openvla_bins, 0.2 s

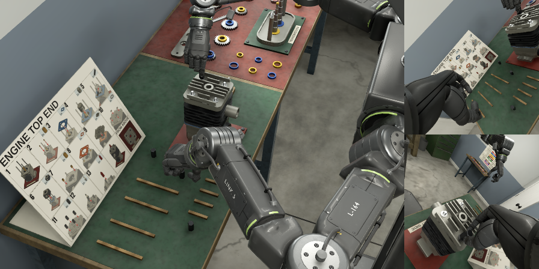R -1 -176 1414, -2 71 70, -14 70 -70, 4, tips 11 27 105, 14 48 106, 6 38 58, -8 35 52, -18 34 47. L -40 88 1128, 0 68 73, 79 45 -42, 11, tips 14 -23 91, 14 -56 92, 5 -36 62, -8 -34 55, -18 -33 50. Base. Camera 1954, 1 -68 -73

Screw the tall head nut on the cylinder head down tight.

128 128 128 128 128 128 23 128 120 130 127 136 130 128 128 128 128 128 128 128 128 128 128 128 128 128 128 128 33 128 128 128 128 128 128 128 128 128 128 128 128 128 128 128 128 128 128
